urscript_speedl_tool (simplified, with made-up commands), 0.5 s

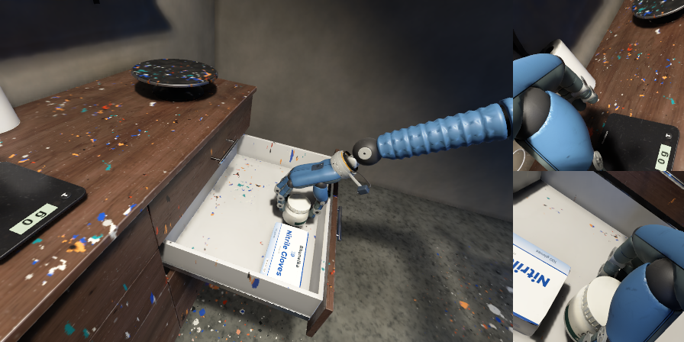R 223 620 575, 0 100 -1, -96 1 29, 82, tips 26 22 198, 37 130 200, 7 129 200, -22 123 193. L -385 120 219, 0 100 0, 46 0 -89, 154, tips 27 17 196, 37 -167 198, 7 -168 200, -22 -169 194. Camera 1235, 7 62 78, 99 -11 0

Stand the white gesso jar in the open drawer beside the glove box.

right: speedl(in_tool([0.001, -0.001, 0.060, 0.00, 0.00, 0.00]), a=5)
right: rq_move(144)
right: set_thumb([0.002, 0.000, 0.000])
right: set_index([0.000, 0.000, 0.000])
right: set_middle([0.000, 0.000, 0.000])
right: set_ring([0.000, 0.000, 0.000])
left: speedl(in_tool([0.000, 0.000, 0.000, 0.00, 0.00, 0.00]), a=5)
left: rq_move(0)
left: set_thumb([0.000, 0.000, 0.000])
left: set_index([0.000, 0.000, 0.000])
left: set_middle([0.000, 0.000, 0.000])
left: set_ring([0.000, 0.000, 0.000])
